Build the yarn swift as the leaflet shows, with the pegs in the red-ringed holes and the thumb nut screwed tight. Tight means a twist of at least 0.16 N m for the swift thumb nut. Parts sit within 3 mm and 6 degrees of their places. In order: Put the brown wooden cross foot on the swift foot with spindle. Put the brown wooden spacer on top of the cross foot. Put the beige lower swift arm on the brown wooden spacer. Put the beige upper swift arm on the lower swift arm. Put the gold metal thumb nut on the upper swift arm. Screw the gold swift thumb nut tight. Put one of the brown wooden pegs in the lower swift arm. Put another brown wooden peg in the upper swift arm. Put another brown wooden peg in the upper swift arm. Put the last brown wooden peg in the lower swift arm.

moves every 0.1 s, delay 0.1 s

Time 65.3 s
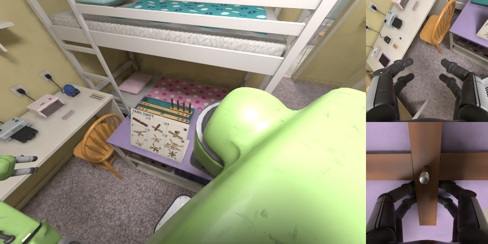C552 R593716385498600498600502508037t518474646i518527645m482527646r482473647e555624327 L359609285456582537590538523056t518536646i518464646m482464646r482536646e430609225 E450552

hold
R500500498t500521493i500472490m500473491r500529489
Rt500507498i500490498m500490498r500511498
Rt500499500i500500501m500501500r500499500
Rt500499500i500501500m500501500r500499500
Rt500499500i500501500m500501500r500499500
Rt500498500i500501500m500501500r500499500
Rt500494500i500505500m500505500r500493500
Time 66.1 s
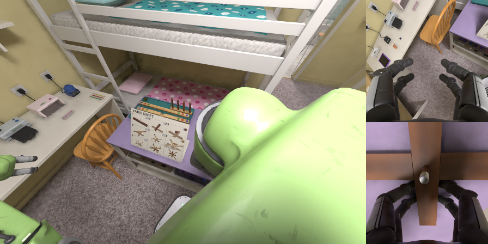C552 R593717385498600498600502508042t518471646i518530646m482529646r482471647e555624327 L359609285456582537590538523056t518536646i518464646m482464646r482536646e430609225 E450552

Rt500493500i500508500m500508500r500491499
Ri500510500m500506500r500494499
Ri500509500
R500497499i500506500
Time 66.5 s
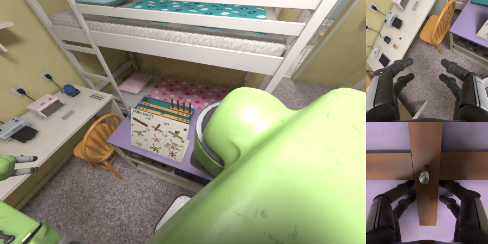C552 R593717385498600498600502508057t518464646i518537646m482536646r482464646e555624327 L359609285456582537590538523056t518536646i518464646m482464646r482536646e430609225 E450552

R500491499i500504501
R499485499i500498501
R498483497501498499500i500495500
R495483495502496497500i500495500
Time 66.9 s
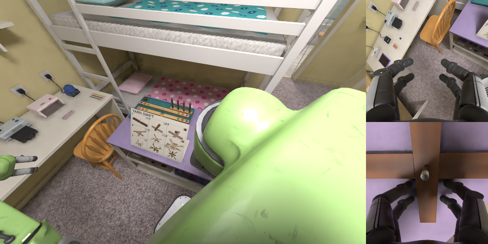C552 R593714385498600498600502508062t518464646i518542647m482536646r482463646e554625325 L359609285456582536590538523056t518536646i518464646m482464646r482536646e430609225 E450552

R489481491505493495500
R483477489509489492500
R476474488512484490500
R470470489513480488500
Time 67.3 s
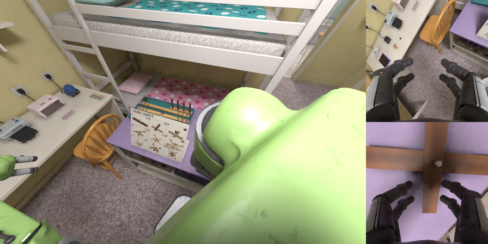C552 R588704382507599509597491521057t518464646i518537646m482536646r482463646e541634308 L359609285456582536590538523056t518536646i518464646m482464646r482536646e430609225 E450552

R467471494514478488500
R465473499513478489500
R463478505512477489500
R461482511510476490500
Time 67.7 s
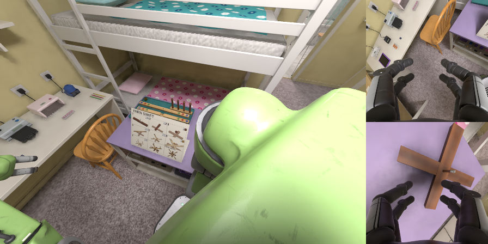C552 R576693381517594529586472543057t518464646i518537646m482536646r482463646e531638295 L360609285456582537590538523056t518536646i518464646m482464646r482536646e431609225 E450552

R459486516508476491500
R457489518506476492500
R455495520504477493500
R455498522502477493500
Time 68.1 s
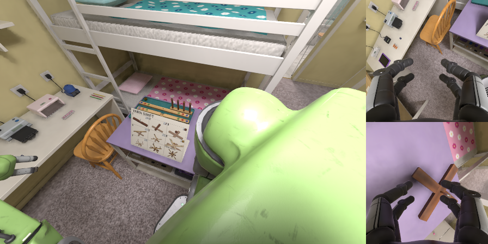C552 R556687389516587547558453567057t518464646i518537646m482536646r482463646e525640286 L360609285456582536590538523056t518536646i518464646m482464646r482536646e431609225 E450552

R454502522499477494500
R453505521496478495500
R453507520494479495500
R453508519492479496500
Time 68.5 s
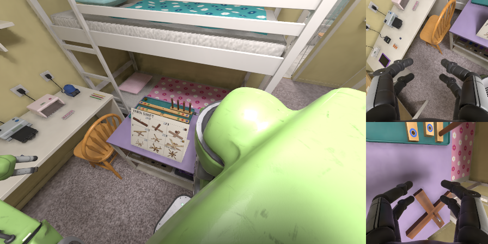C552 R539688398509587549533451581057t518464646i518537646m482536646r482463646e524640291 L360609285456582537590538523056t518536646i518464646m482464646r482536646e431609225 E450552

R452510516490479496500
R452511514489479496500
R452512511487479497500
R452513509486480497500
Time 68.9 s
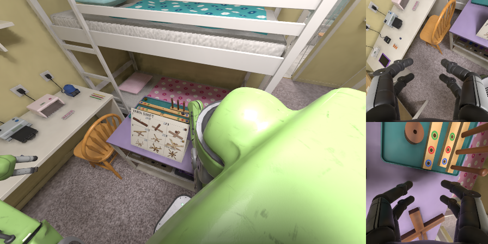C552 R515693405502593536499464593057t518464646i518537646m482536646r482463646e519636308 L360609285456582537590538523056t518536646i518464646m482464646r482536646e431609225 E450552

R452513507485480497500e482486542 Le499499500
R454514504484480498500
R459513501485483498500
R465510499487486499500
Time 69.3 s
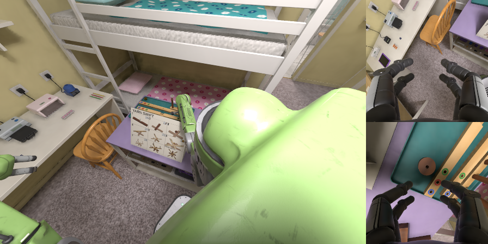C552 R495699408499599514470487594057t518464646i518537646m482536646r482463646e511628326 L360608285456582537590538523056t518536646i518464646m482464646r482536646e431608225 E450552

R475508497490490499500
R484505497494493500500
R493502497497497500500
R498499498
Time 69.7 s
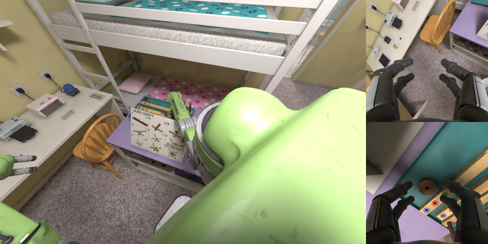C552 R486703407500600501458499591057t518464646i518537646m482536646r482463646e507622333 L360608285456582537590538523056t518536646i518464646m482464646r482536646e431608224 E450552

hold
hold
hold
R501501499500495500500t500504500i500495500m500496500r500505500
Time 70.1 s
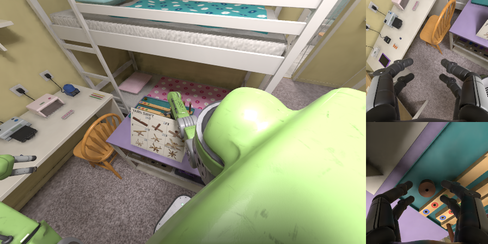C552 R486703407500600500457500590057t518464646i518537646m482536646r482463646e506622334 L360608285456582537590538523056t518536646i518464646m482464646r482536646e431608225 E450552

R503502500500489500500t500508499i500488498m500488499r500512499
R505504501500483500500t500501500i500498500m500498500r500501500
R505505501501480500500t500506499i500492499m500492499r500508499
R505507501500478500500t500499501i500503501m500503501r500498501
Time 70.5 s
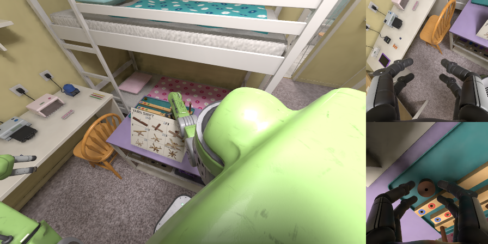C552 R487705407500600500438500579045t518469646i518530646m482530646r482470646e507622335 L360608285456582537590538523056t518536646i518464646m482464646r482536646e431608225 E450552

R506508501500478500500r500498501
R505511501500481500500
R504515499501486500500
R502514499501493500500
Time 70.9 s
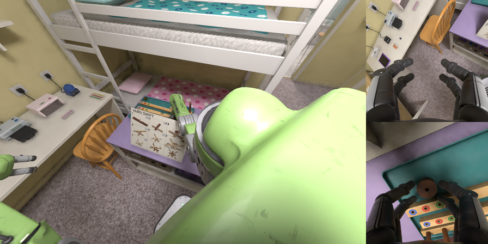C552 R489711408500600500419500559048t518468647i518532647m482532647r482468647e507622337 L360608285456582537590538523056t518536646i518464646m482464646r482536646e431608225 E450552

R501512499
R500505499
R500501498500500500500
hold
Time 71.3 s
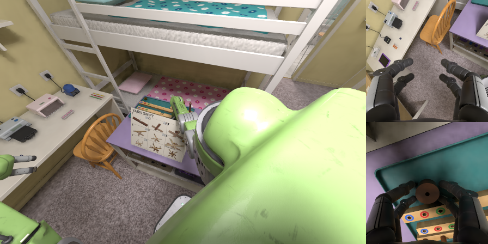C552 R489714408500600500418500557048t518468647i518532647m482532647r482468647e507621339 L360608285456582537590538523056t518536646i518464646m482464646r482536646e431608224 E450552

hold
Rt500503500i500497500m500497500r500503500
Rt500505500i500492500m500495500r500505500
Rt500505500i500495500m500495500r500505500
Rt500506500i500495500m500495500r500505500
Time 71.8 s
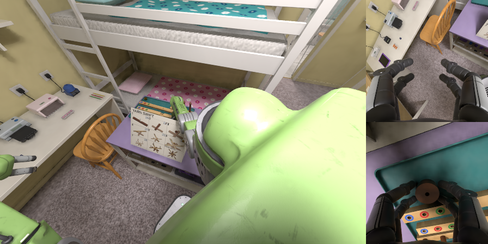C552 R489714408500600500418500557042t518471647i518529647m482530647r482470647e507621339 L360608285456582537590538523056t518536646i518464646m482464646r482536646e431608225 E450552

Rt500505500i500496500m500495500r500505500
Rt500502500i500498500m500498500r500502500
Rt500513496i500481494m500481494r500518494
Rt500521492i500471488m500471488r500529488
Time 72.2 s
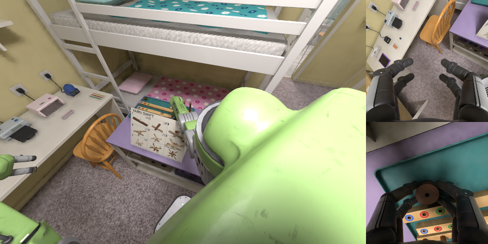C552 R489714408500600500418500557031t518477647i518524646m482524647r482476647e507621339 L360608285456582537590538523056t518536646i518464646m482464646r482536646e431608225 E450552

Rt500517493i500476490m500476490r500524490
Rt500512495i500482493m500482493r500519493
R500497498t499509497i500486496m500487496r500515496
R500493498t499507498i500489497m500489497r500512497
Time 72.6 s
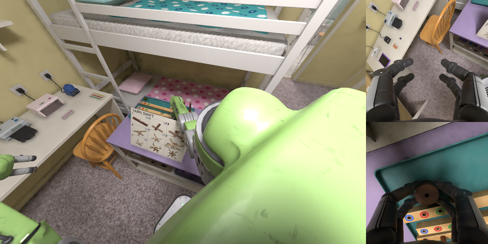C552 R489714408500600500418500557025t519480646i518521646m482521645r482478646e507621339 L360608285456582537590538523056t518536646i518464646m482464646r482536646e431608225 E450552

R500486499t499506498i500490497m500490497r500511497
R500476498t499506498i500491497m500491497r500510497
R500468498t499505498i500492497m500492497r500509497
R500470498i500492498m500492498
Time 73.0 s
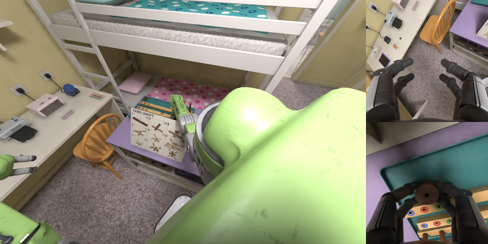C552 R489707408500600500418500557027t519479646i518521646m482522646r482478646e508622335 L360608285456582536590538523056t518536646i518464646m482464646r482536646e431608224 E450552

R501476499
R501486499t500508497i500488496m500488496r500513496
Rt500509497i500486495m500486495r500514495
hold
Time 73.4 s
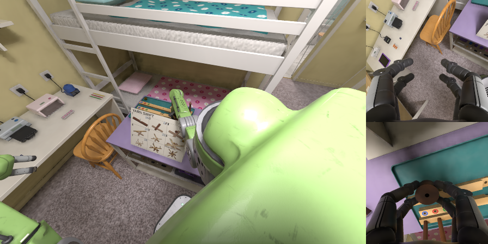C552 R489699408500600500418500557026t519479646i518521646m482522646r482478646e508622335 L360608285456582537590538523056t518536646i518464646m482464646r482536646e431608225 E450552

Rt499510497i500485495m500485495r500516495
R501498498i500484495m500484495
R508497497
R518497497i500485495m500485495
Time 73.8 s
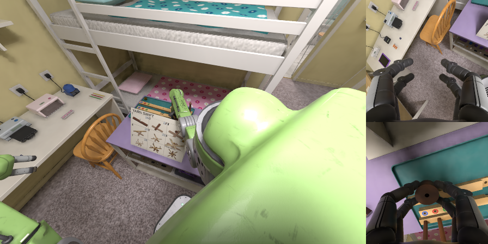C552 R490699408500600500418500557026t519479646i518521646m482522646r482478646e509622334 L360608285456582537590538523056t518536646i518464646m482464646r482536646e431608224 E450552

R533496496i500486496m500486496r500515495
R546494495500499500500t499509497i500487496m500487496r500514496
R558495493t499508497i500488496m500488496r500513496
R566495493
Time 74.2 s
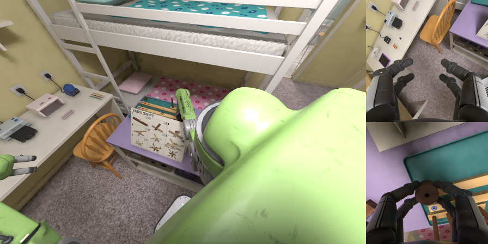C552 R502698407500600500418500557026t519479646i518521646m482522646r482478646e514624331 L360608285456582537590538523056t518536646i518464646m482464646r482536646e431608225 E450552

R569496492t500507498i501489497m501489497r501512497
R569496492r501512496
R569496492t500508497i501488496m501488496r501513496
R569495493
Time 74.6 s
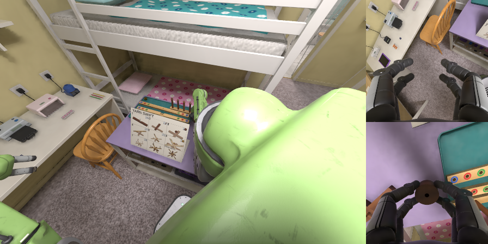C552 R531696404499600500417499556026t519479646i518521646m482522646r482478646e526626328 L360608285456582537590538523056t518536646i518464646m482464646r482536646e431608225 E450552

R569495492t499507498m501489497r501512497
R569495492i501488496m501489497r501512496
R569495492t499508498i501488496m501488497r501513496
R568494493m501488497r501513496
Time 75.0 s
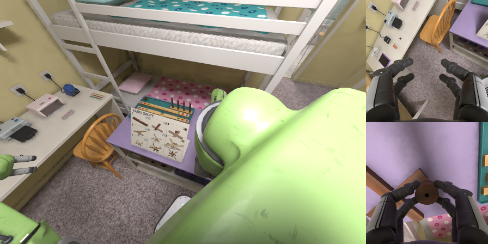C552 R564694401499600499417499556026t519479646i518521646m482522646r482478646e542623329 L360608285456582537590538523056t518536646i518464646m482464646r482536646e431608225 E450552

R561494493t499507498i501489497m501489497r501512497
R552494494t499506498i501491497m501491497r501510497
R538497495501501499500i501492498m501492498r501509498
R524498496t500504499i501493498m501493498r501508498
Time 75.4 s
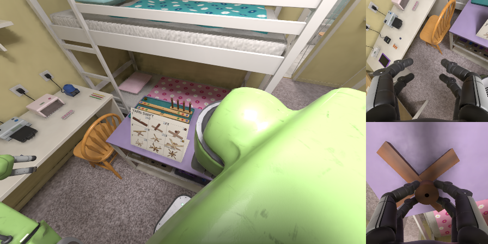C552 R586693399499600499417500556026t519479646i518521646m482522646r482478646e551619332 L359608285456582537590538523056t518536646i518464646m482464646r482536646e430608225 E450552

R511499497i501494498m501494498r501507498
Ri501494498m501494498r501507498
Rt499504499i501495499m501495499r501506498
Ri501494499m501495499r501506498
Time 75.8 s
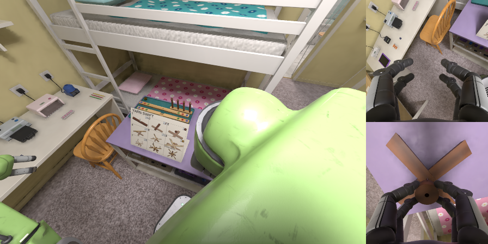C552 R593693398500600500418500557027t519479646i518522646m482522646r482478646e554617332 L359608285456582537590538523056t518536646i518464646m482464646r482536646e430608225 E450552

Ri501494499m501494499r501507498
hold
Ri501494498m501494498r501506498
Rt500503499i501495498m501495498r501505498
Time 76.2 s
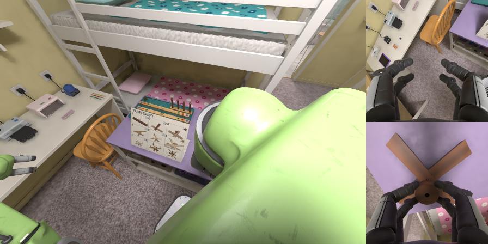C552 R593693398500600500418500557027t519479646i518522646m482523647r482478646e554617332 L359608285456582537590538523056t518536646i518464646m482464646r482536646e430608225 E450552

Rt500502499i501496499m501496499r501504499
R500502498t499503499i501495499m501495499r501505499
R500505498t499506498i501492498m501492498r501509498
R500507498t499507498i501489497m501489497r501512497
